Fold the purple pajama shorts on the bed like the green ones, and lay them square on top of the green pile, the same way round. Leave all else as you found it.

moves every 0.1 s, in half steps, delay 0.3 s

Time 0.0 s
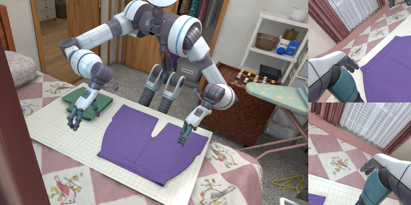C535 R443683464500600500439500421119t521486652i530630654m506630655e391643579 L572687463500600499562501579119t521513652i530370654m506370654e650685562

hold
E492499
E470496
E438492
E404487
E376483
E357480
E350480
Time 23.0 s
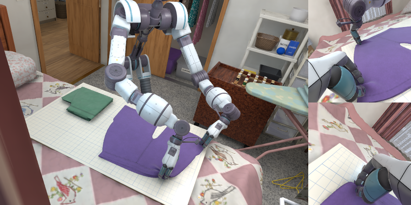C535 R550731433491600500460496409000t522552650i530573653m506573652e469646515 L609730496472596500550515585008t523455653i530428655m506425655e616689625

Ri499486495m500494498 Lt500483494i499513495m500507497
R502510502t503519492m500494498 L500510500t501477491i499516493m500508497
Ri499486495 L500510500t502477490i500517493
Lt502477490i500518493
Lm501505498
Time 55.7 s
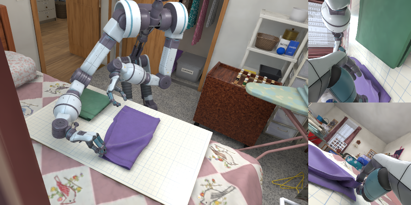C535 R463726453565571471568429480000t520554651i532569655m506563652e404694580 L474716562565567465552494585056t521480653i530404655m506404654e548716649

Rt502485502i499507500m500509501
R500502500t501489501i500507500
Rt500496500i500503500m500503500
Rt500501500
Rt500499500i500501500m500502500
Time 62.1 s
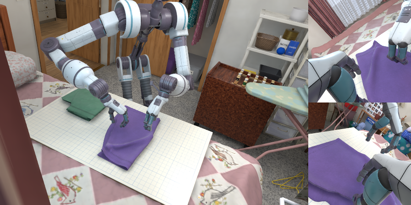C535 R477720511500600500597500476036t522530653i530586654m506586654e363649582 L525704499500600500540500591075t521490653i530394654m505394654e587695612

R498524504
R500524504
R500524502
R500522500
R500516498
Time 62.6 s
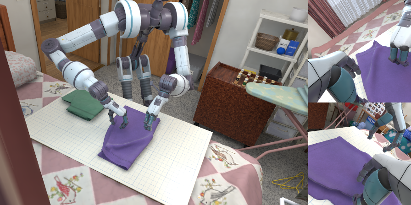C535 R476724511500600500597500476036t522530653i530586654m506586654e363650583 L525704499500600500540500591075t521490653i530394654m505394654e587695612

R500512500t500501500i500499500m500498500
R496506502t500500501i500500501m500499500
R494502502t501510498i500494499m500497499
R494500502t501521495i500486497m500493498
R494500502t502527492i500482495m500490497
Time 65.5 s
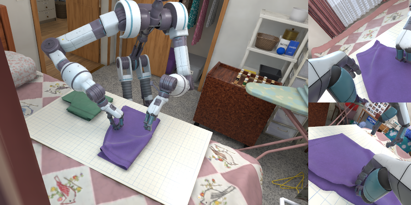C535 R472729512501600499597499476000t523552650i530572654m506568653e362651586 L525704499500600500540500591075t521490653i530394654m505394654e587695612

R487500509490500473500
R487502511488500471500
R485502511486500469500
R485502511484500467500
R485502511486502469500
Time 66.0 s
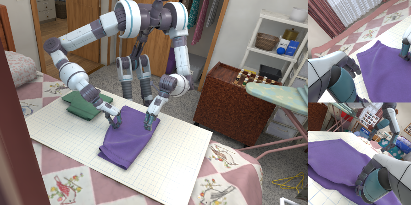C535 R471729514519598492595479477000t523552650i529572654m506568653e360655599 L525704499500600500540500591075t521490653i530394654m505394654e587695612

R489502509488502471500
R492502508489500475500m500494498
R494502506491500479500
R496502504493500486500
R498500504496500492500m501494497
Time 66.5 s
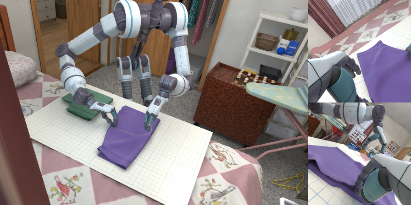C535 R469728516545587480585452481000t523552650i529572654m506568653e368672623 L525704499500600500540500591075t521490653i530394654m505394654e587695612

R498500502
hold
hold
hold
Rt501514495i500486495m500496498
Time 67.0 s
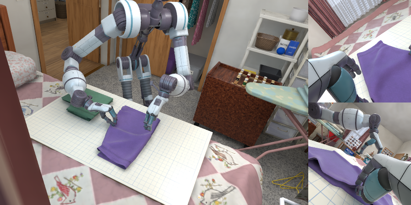C535 R468728517553582476581443483000t522552650i529572654m506568653e375680631 L525704499500600500540500591075t521490653i530394654m505394654e587695612

R502500500t501509497i500489496m500497499
Rt500507498i500490497m500498499
R502498500t500501500i500495498m500501500
Rt499493502i500501500m500504501
Rt499491502i500503500m500505501
Rt499491502m500504501
Rt500496501
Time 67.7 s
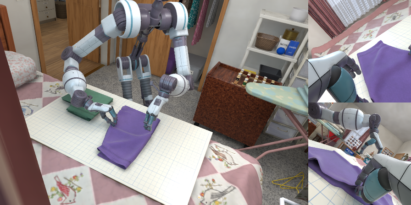C535 R468728517552582477581443483000t522551651i530571654m506569653e375680631 L525704499500600500540500591075t521490653i530394654m505394654e587695612

Rt500496500i500503500m500503500
R502500500
Rt500496500
hold
Rt500494500i500503500m500503500
R500500498
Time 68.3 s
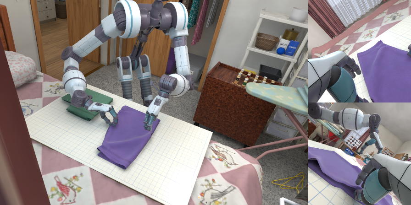C535 R468728517552582477581443483014t521541653i530576654m506576654e375680631 L525704499500600500540500591075t521490653i530394654m505394654e587695612

R502500498t500494501
Rt500494501
R496496504t500492501i500502500m500503500
R485488509502502502500
R477482513504504504500t500491501i500504500m500504500
R475478513506504504500t500497500
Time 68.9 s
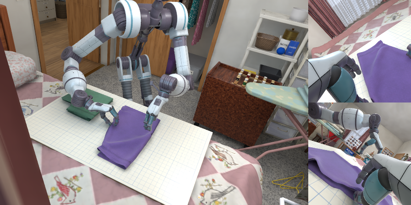C535 R469728517552582477581443483021t521537653i530579654m506579654e374680631 L525704499500600500540500591075t521490653i530394654m505394654e587695612

R483480509506504502500t500501500i500503500m500502500e476470507
R494482504504506502500t500503500
R502480500506512506500t500499500i500503500m500503500
R504470498509520511500t500499500m500503500
R506462500513524511500t500498500i500503500m500503500
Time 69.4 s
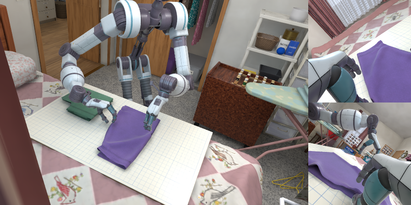C535 R464723519550584478582446479034t521529653i530583654m506583654e370674633 L525704499500600500540500591075t521490653i530394654m505394654e587695612

R508462500513526511500t500497500i500504500m500504500
R508466498513526513500i500503500m500503500
R512466501513524513500t500495500i500504500m500504500e464434468
R512468501513524511500t500498500i500502500m500502500e494490494
R510472499511526511500t500495500i500504500m500504500
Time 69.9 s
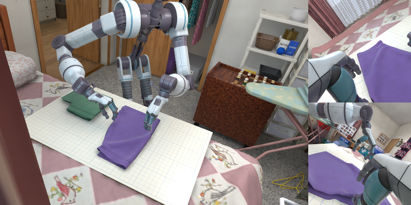C535 R464716519538590479580456460039t521528653i530588654m506588654e359659630 L525704499500600500540500591075t521490653i530394654m505394654e587695612

R508474498511526513500t500498500i500502500m500502500
R508476498513526513500t500495500i500505500m500505500
R508480496515526513500t500498500i500502500m500502500
R508484496513526513500t500495500i500504500m500504500
R508486496513526513500t500498500i500501500m500502500
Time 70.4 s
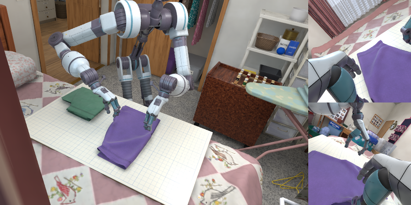C535 R466709519523596483573471438050t521523653i530593654m506593654e358657627 L525704499500600500540500591075t521490653i530394654m505394654e587696612

R508488498513526513500t501495500i500504500m500505500
R508490496513526513500t501498500i500502500m500502500
R510494497513524513500t500495500i500505500m500504500
R508496496511520513500t500498500i500502500m500501500
R504498498510514509500t500495500i500505500m500504500
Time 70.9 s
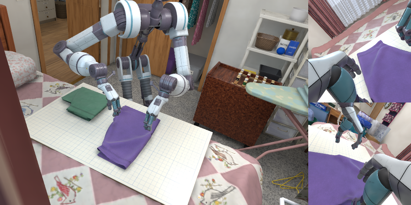C535 R468704519509599492558488419059t521518653i530597654m506598655e365669623 L525704499500600500540500591075t521490653i530394654m505394654e587696612

R502498500506508504500t500495500i500505500m500505500
R500498500502504502500m500505500
hold
hold
hold
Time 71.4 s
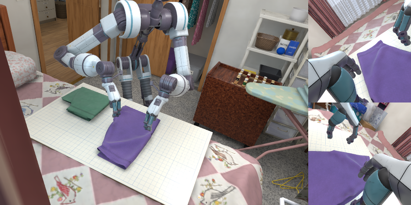C535 R469704519501600500544500410071t521512653i530604655m506604655e369673613 L525704498500600500540500591075t521490653i530394654m505394654e587696612

R502502500
R504502498 L502500500 B500500499
R506500498500498500500 L506500500 B499500498
R506500496 L508500498500498500500 B499500497
R508500494500498500500 L510500499 B499501496
R512500493500498500500 L514500499500498500500 B499501494
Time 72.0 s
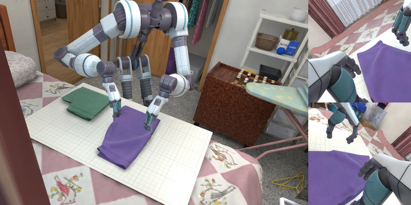C535 R469704519500600500544500410075t521510653i530606654m506606654e370674612 L525704499500600500541500591075t521490653i530394654m505394654e587696612

R514498493500498500500 L518500497500498500500 B498501493
R516500493500496500500 L518500497500496500500 B497501493
R518500491 L520498499500496500500 B497501492
R520500491500496500500 L522498499500496500500 B497501490
R524500489500496500500 L526500497500496500500 B497501489
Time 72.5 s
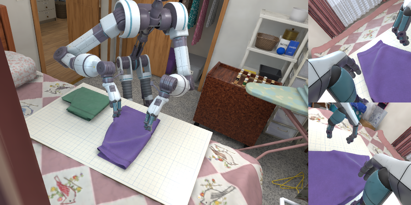C535 R469704519500600500544500410075t521510653i530606654m506606654e369674611 L525704498500600500541500591075t521490653i530394654m505394654e588695612

R526500487500496500500 L528502495500496500500 B497501489
R528500486500494498500 L532500496500496500500 B496501488
R530500486500494498500 L534500496500494500500 B496501487
R532498486500494500500 L536498498500494500500 B495502485
R534498484500494500500 L538498496500494500500 B495502485
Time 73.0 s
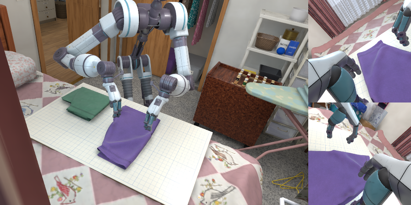C535 R469704519500600500544500410075t521510653i530606654m506606654e369675610 L525704498500600500540500591075t521490653i530394654m505394654e588695611

R536500481500494500500 L540500495500494500500 B495502484
R537500481500494500500 L544502494500492500500 B495502483
R539500480500492500500 L544500494500492500500 B494502482
R541500482500492498500 L546498495500492500500 B494502481
R543500481500492498500 L548500496500492500500 B494502481
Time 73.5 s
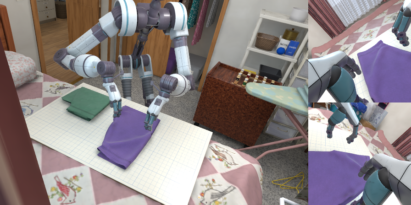C535 R470704519500600500544501410075t521510653i530606654m506606654e370676610 L525704499500600500540500591075t521490653i530394654m505394654e589695611

R544500480500492500500 L550500496500492500500 B494502480
R546500477498492500500 L552500495500492500500 B494502480
R548500476498492500500e529510456 L554500494500492498500 B493503479
R549500475500490498500 L556502495500490498500 B493503478
R549498477500490498500 L558498493498490500500 B493503477
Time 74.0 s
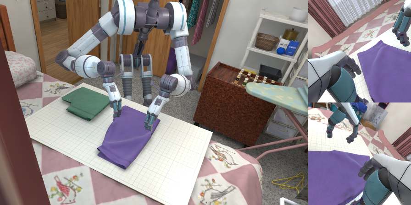C535 R470704519500600500544501410075t521510653i530606654m506606654e372680611 L525703499500600500540500592075t521490653i530394654m505394654e590695611

R551500477500490500500 L558500495500490500500 B493503477
R552500474500490500500 L558502494500490500500 B493503477
R554500473500490500500 L558500495500490500500 B493502476
R554500474500490500500 L560500495500490500500 B492502475
R556498475500490498500 L562500494500490500500 B492503475
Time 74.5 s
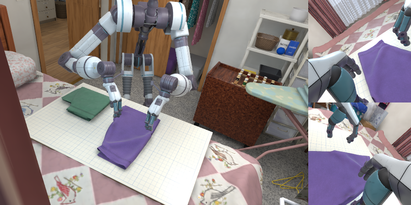C535 R470704519500600500545500411075t521510653i530606654m506606654e375683613 L526703499500600500539500592075t521490653i530394654m505394654e592695611

R556498475500490498500 L563500494500490500500 B492503475
R560500475500490500500 L565500495500490500500 B492503475
R559500472500490500500 L565498493500490500500 B492503474
R556500472498490501500 L563500493500490500500 B492503474
R556500473497490499500 L565498493500490500500 B492503474
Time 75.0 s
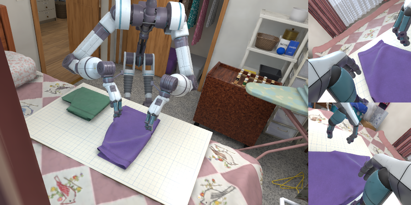C535 R470704519500600500545500411075t521510653i530606654m506606654e381687616 L526704499500600500539500592075t521490653i530394654m505394654e593694610

R558500473499490498500 L564500494499490498500 B492503474
R558500473500490500500 L566500494499488498500 B492503474
R558500472500490500500 L565502495500488500500 B492503474
R558500473500488500500 L567502493500490500500 B492503474
R558498474500488500500 L565500493500490500500 B492503474
